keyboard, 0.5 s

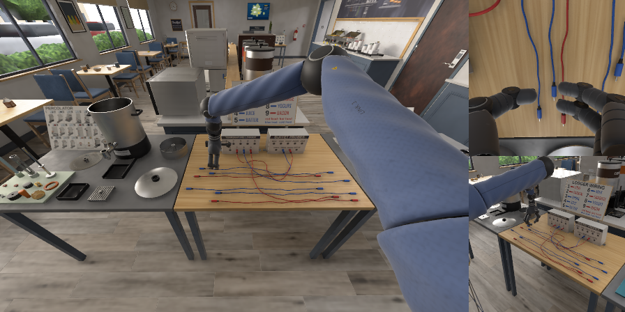R -108 639 697, -4 100 2, -10 2 -99, 30, tips 0 -27 159, 15 26 160, -15 26 160. Base. Camera 711, 0 64 77, 100 0 0

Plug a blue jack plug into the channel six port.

> a16 f33 s13 q5 x1
